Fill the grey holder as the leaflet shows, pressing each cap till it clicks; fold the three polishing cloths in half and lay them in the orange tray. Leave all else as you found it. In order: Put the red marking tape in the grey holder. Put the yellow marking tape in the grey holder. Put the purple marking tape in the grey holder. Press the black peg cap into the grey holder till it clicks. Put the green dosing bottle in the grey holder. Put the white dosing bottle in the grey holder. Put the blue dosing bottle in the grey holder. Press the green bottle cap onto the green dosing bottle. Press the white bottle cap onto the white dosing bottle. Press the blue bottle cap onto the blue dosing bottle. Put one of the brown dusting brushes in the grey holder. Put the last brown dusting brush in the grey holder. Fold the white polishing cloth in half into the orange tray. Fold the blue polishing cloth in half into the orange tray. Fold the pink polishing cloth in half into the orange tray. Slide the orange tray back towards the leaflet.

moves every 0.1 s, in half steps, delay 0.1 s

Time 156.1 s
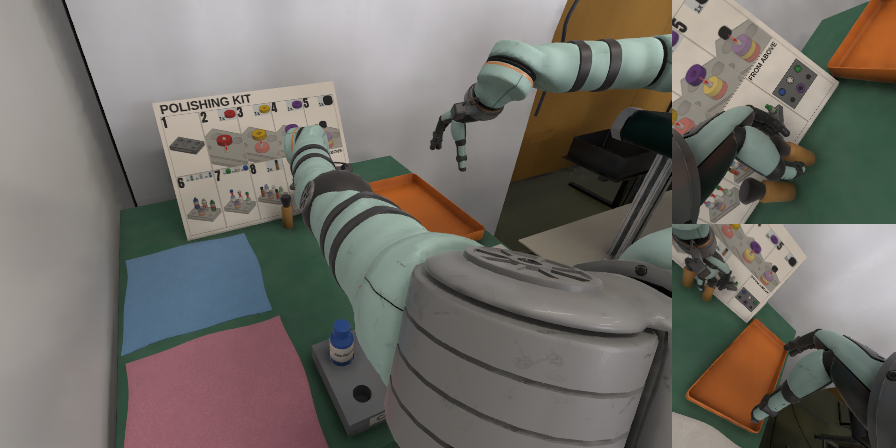C535 R554579419500600500470500595081t513490603i518589604m503590605e636530387 L486617441500600500517500401040t513487604i518434605m503435605e502561346

hold
hold
hold
Lt500497501i500502501m501502501
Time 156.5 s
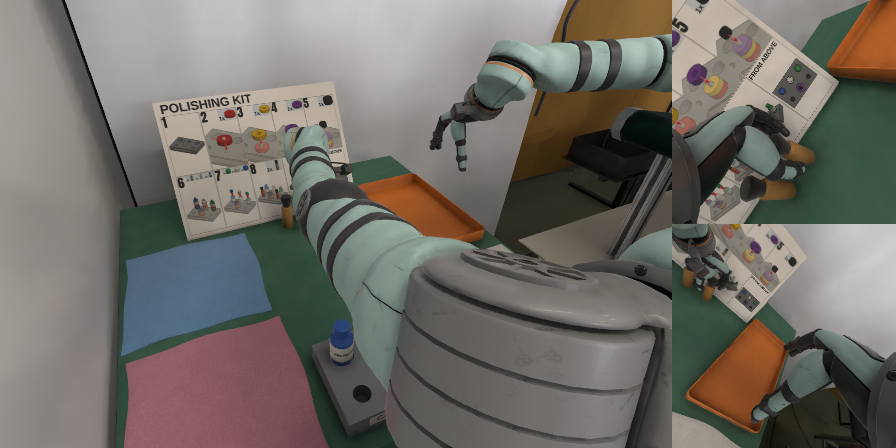C535 R554579419500600500470500595081t513490603i518589604m503590605e636530387 L486617440500600500517500401040t513487604i518434605m503435605e501563345

Lt500495501i500504501m501504501
Lt500495500i500505500m500504500
Lt499494500i500505500m500505500
Lt499494500i500505500m500505500
Lt500495500i500505500m500505500
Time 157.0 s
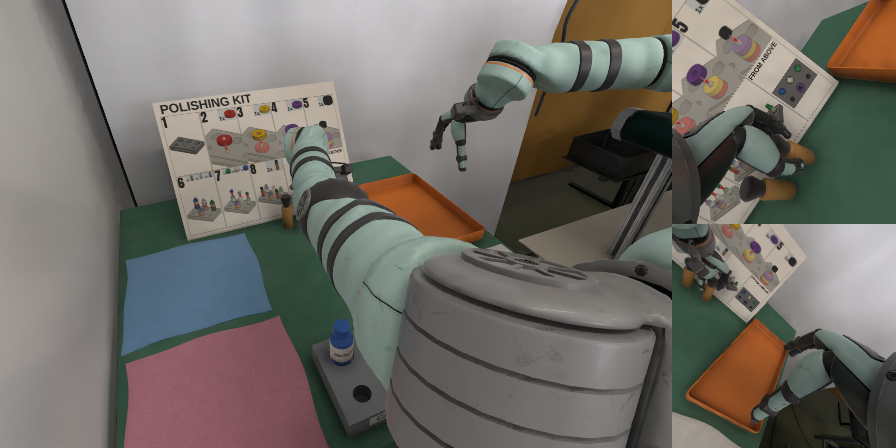C535 R554579419500600500470500595081t513490603i518589604m503590605e636530387 L486617440500600500517500401027t513480605i518441605m503441605e501563345

Lt500494500i500505500m500505500
Lt500495500i500505500m500505500
Lt500494500i500505500m500503500
Lt500498499i500502499m500501499
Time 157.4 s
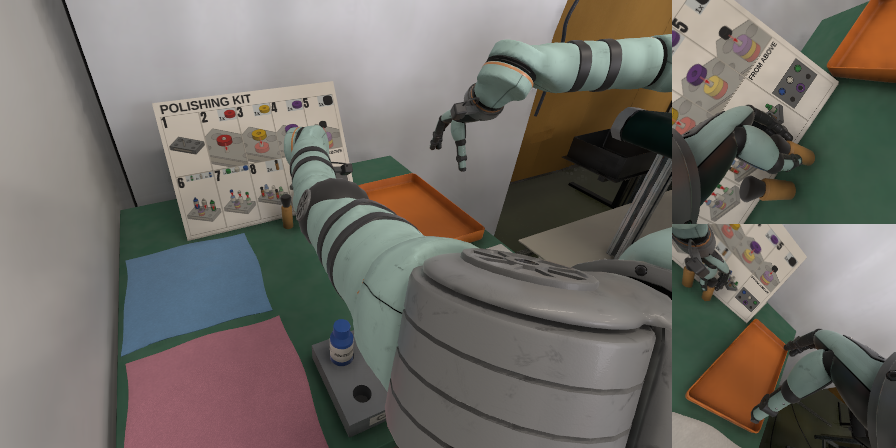C535 R554579419500600500470500595081t513490603i518589604m503590605e636530387 L486617440500600500517500401019t513477605i518445606m503445606e501563345

Lt500491498i500504499m500503499
Lt501485495i499507497m500505498
Lt501484495i499508498m500506498
Lt501488496i499507498
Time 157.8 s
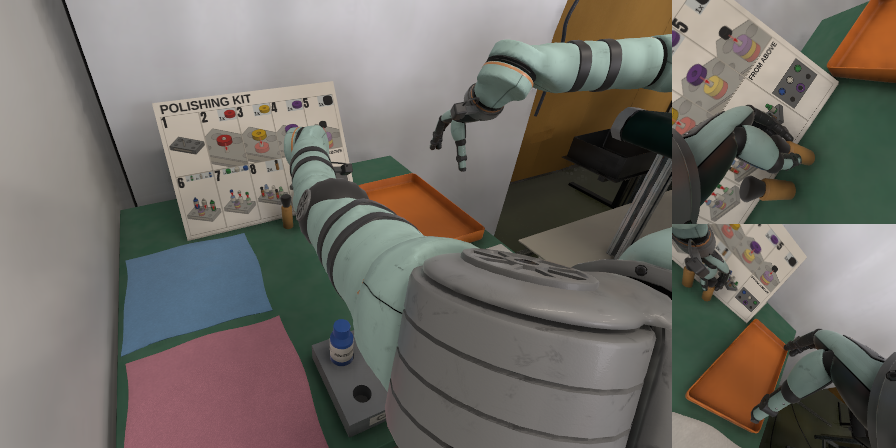C535 R554579419500600500470500595081t513490603i518589604m503590605e636530387 L486617440500600500517500401016t513474605i518446605m503444606e501563345

hold
Li500507498
hold
hold
L503488493
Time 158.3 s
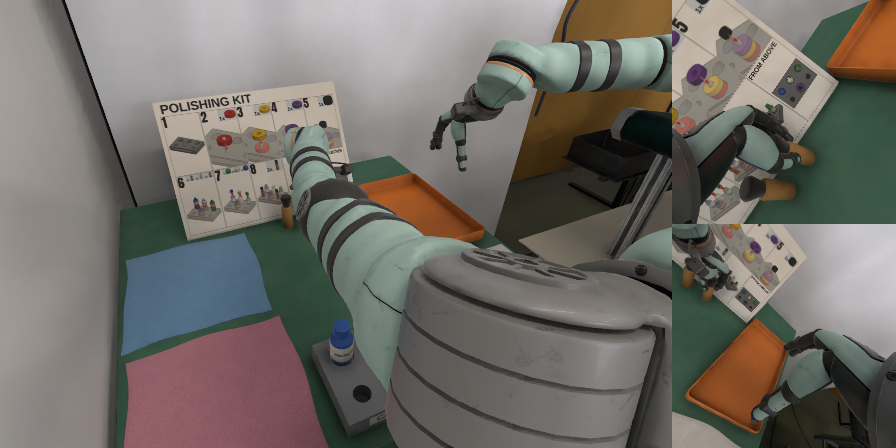C535 R554579419500600500470500595081t513490603i518589604m503590605e636530387 L486617440500600500517500401016t513475604i518446605m503444606e501563345

L503478490
L505464487
L509452481502502499500
L513452469502510499500t500487496i499508497
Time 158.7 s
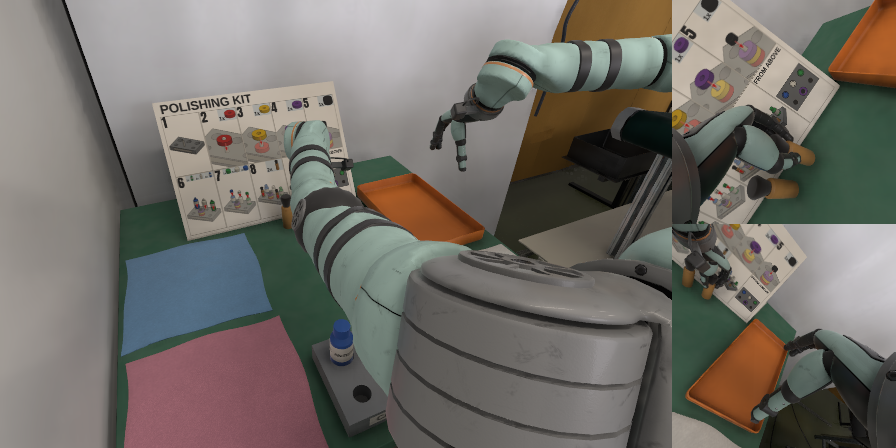C535 R554579419500600500470500595081t513490603i518589604m503590605e636530387 L487611439500600501516501401016t513475604i518447605m503444606e498569342

L521458456499518498500t501485495i499509497m501507497
L530462442499526498500t501484495i499509497
L537462430500534500500
L538462425498536501500
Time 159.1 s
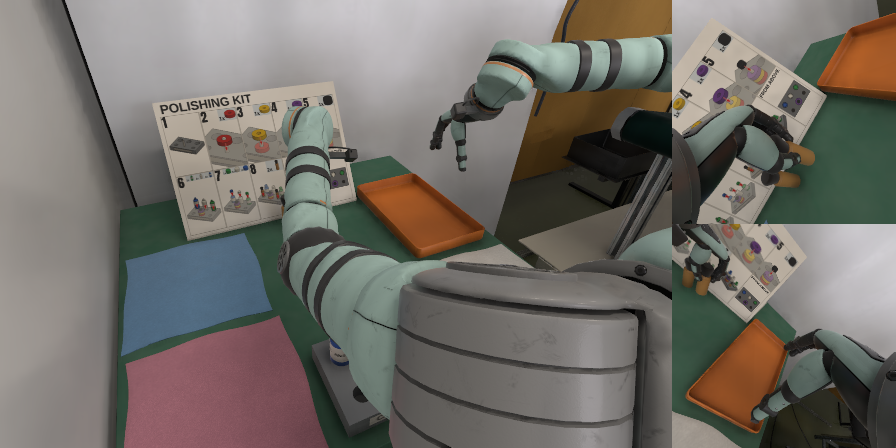C535 R554579419500600500470500595081t513490603i518589604m503590605e636530387 L493602427500600501497501400016t513474604i518447605m503445605e494581333

L539462424497536500500
L542462424497536500500
L542464421497536500500
L541468420496536498500
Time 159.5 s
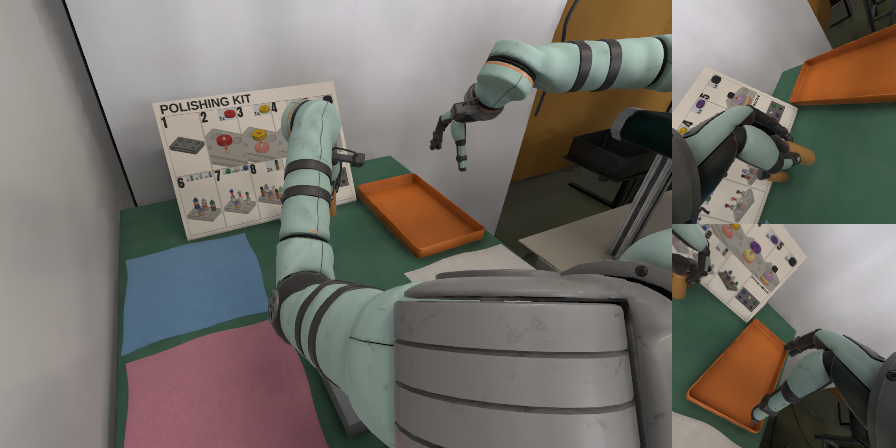C535 R554579419500600500470500595081t513490603i518589604m503590605e636530387 L501595412499600502474501403016t513474604i517447605m503445605e492589325

L544472420496536498500
L540476425499536498500
L537482430499536498500
L536486436496536498500
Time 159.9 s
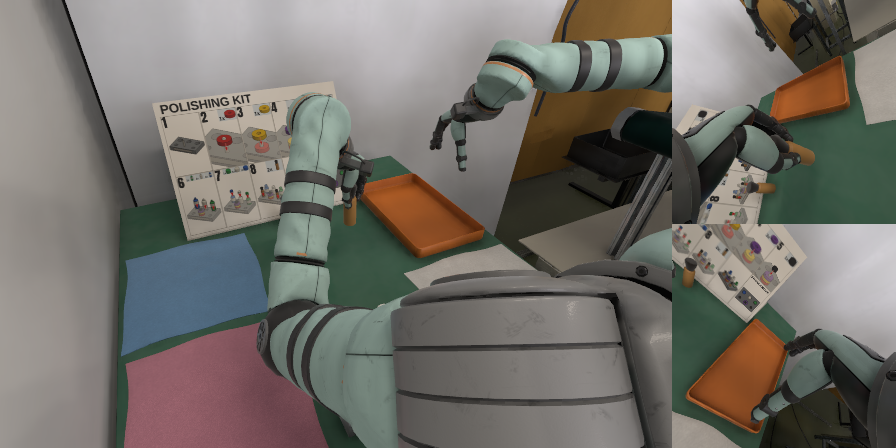C535 R554579419500600500470500595081t513490603i518589604m503590605e636530387 L511590393499600502447501415016t513474604i517447605m503445605e488592319

L534488437496536498500
L536492433497536500500
L537494430497538500500
L538494429496538498500e483504480
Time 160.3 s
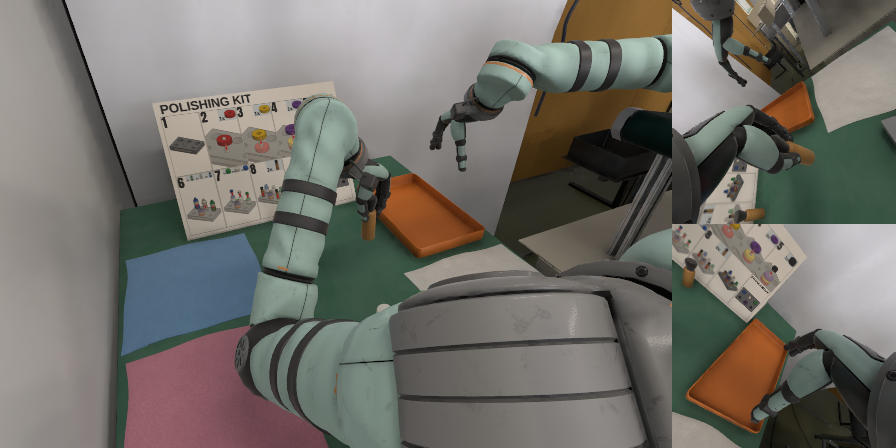C535 R554579419500600500470500595081t513490603i518589604m503590605e636530387 L518589379499600501426500433016t513474604i517447605m503445605e482593314

L538494429499536498500e487504482
L540496428499536498500e485502482
L538494429497536500500e484498484
L538494429497536500500e486496488
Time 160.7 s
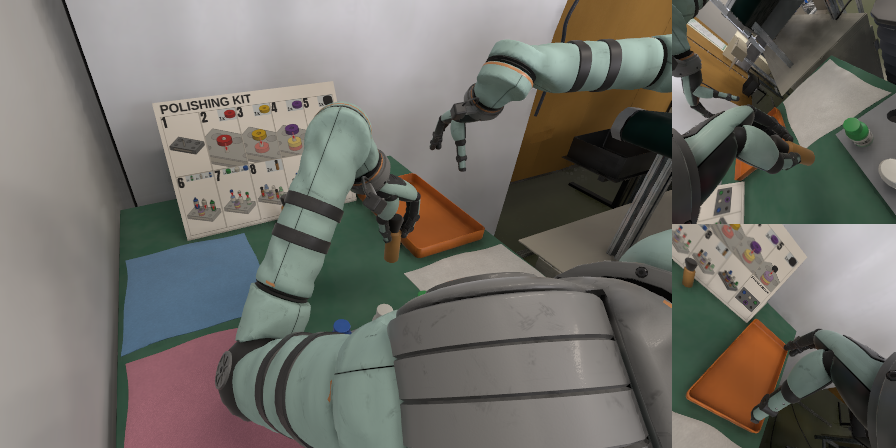C535 R554579419500600500470500595081t513490603i518589604m503590605e636530387 L525588365499600502412500452016t513474604i517447605m503445605e479593309

L540494428496536498500e489498491
L538494429496536498500e491498494
L536494433497536500500e494498495
L534496437499534498500e496498498
